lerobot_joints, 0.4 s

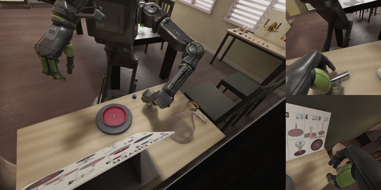R joints 110 8 -95 79 -108 90 -94, 561 13 1091, -1 -1 -100, 96 -27 0, 19, tips 15 30 124, 24 64 125, 6 64 125, -10 40 66, -21 39 59. L joints 66 55 -90 82 112 -98 -95, 331 330 805, -33 26 -91, 63 77 -1, 16, tips 15 -25 124, 15 -68 125, 6 -43 74, -10 -40 66, -21 -39 59. Torso joints 408. Base. Camera 869 276 1379, -70 -1 -71, -15 98 13
{"right_j1.pos": 109.6, "right_j2.pos": 7.9, "right_j3.pos": -94.5, "right_j4.pos": 78.8, "right_j5.pos": -107.6, "right_j6.pos": 89.8, "right_j7.pos": -94.5, "right_grip.pos": 20, "right_thumb_x.pos": 15.2, "right_thumb_y.pos": 29.7, "right_thumb_z.pos": 124.1, "right_index_x.pos": 24.1, "right_index_y.pos": 64.1, "right_index_z.pos": 125.2, "right_middle_x.pos": 6.3, "right_middle_y.pos": 64.2, "right_middle_z.pos": 125.3, "right_ring_x.pos": -9.9, "right_ring_y.pos": 39.9, "right_ring_z.pos": 65.7, "right_little_x.pos": -21.3, "right_little_y.pos": 38.9, "right_little_z.pos": 59.4, "left_j1.pos": 66.2, "left_j2.pos": 54.7, "left_j3.pos": -90.0, "left_j4.pos": 82.0, "left_j5.pos": 111.6, "left_j6.pos": -98.3, "left_j7.pos": -95.5, "left_grip.pos": 17, "left_thumb_x.pos": 15.4, "left_thumb_y.pos": -24.6, "left_thumb_z.pos": 124.2, "left_index_x.pos": 15.3, "left_index_y.pos": -68.1, "left_index_z.pos": 125.2, "left_middle_x.pos": 6.4, "left_middle_y.pos": -43.3, "left_middle_z.pos": 73.6, "left_ring_x.pos": -9.9, "left_ring_y.pos": -40.1, "left_ring_z.pos": 65.5, "left_little_x.pos": -21.4, "left_little_y.pos": -39.2, "left_little_z.pos": 59.2, "t1.pos": 407.5, "forward.pos": 0.0, "left.pos": 0.0, "turn_left.pos": 0.0}

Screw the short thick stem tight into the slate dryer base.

{"right_j1.pos": 109.6, "right_j2.pos": 7.9, "right_j3.pos": -94.5, "right_j4.pos": 78.8, "right_j5.pos": -107.6, "right_j6.pos": 89.8, "right_j7.pos": -94.5, "right_grip.pos": 21, "right_thumb_x.pos": 15.4, "right_thumb_y.pos": 29.8, "right_thumb_z.pos": 124.1, "right_index_x.pos": 24.0, "right_index_y.pos": 64.1, "right_index_z.pos": 125.2, "right_middle_x.pos": 6.2, "right_middle_y.pos": 63.4, "right_middle_z.pos": 125.6, "right_ring_x.pos": -9.9, "right_ring_y.pos": 39.8, "right_ring_z.pos": 65.7, "right_little_x.pos": -20.7, "right_little_y.pos": 38.7, "right_little_z.pos": 59.2, "left_j1.pos": 65.1, "left_j2.pos": 54.2, "left_j3.pos": -90.2, "left_j4.pos": 80.8, "left_j5.pos": 111.0, "left_j6.pos": -97.4, "left_j7.pos": -96.5, "left_grip.pos": 19, "left_thumb_x.pos": 15.2, "left_thumb_y.pos": -23.8, "left_thumb_z.pos": 124.2, "left_index_x.pos": 14.4, "left_index_y.pos": -70.2, "left_index_z.pos": 125.6, "left_middle_x.pos": 6.4, "left_middle_y.pos": -43.4, "left_middle_z.pos": 74.9, "left_ring_x.pos": -10.7, "left_ring_y.pos": -40.2, "left_ring_z.pos": 66.0, "left_little_x.pos": -20.5, "left_little_y.pos": -39.1, "left_little_z.pos": 59.6, "t1.pos": 407.5, "forward.pos": 0.2, "left.pos": -0.2, "turn_left.pos": 0.0}
